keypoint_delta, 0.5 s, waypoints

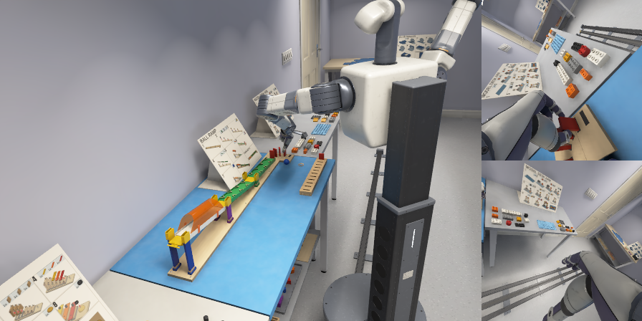R 810 509 1730, 0 100 0, -33 0 94, 96, tips 15 -12 123, 21 106 124, 4 106 125, -13 107 122, -28 104 102. L 181 789 1821, -31 94 16, -40 2 -92, 13, tips 14 -27 124, 15 -66 126, 7 -45 62, -10 -43 56, -22 -42 51. Base. Camera 842, -4 42 91, 100 9 0

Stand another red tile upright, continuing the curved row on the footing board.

R500500500 L500486500496500488505499510t500510500i500490500m500501505r500502504l500501504 B500500500
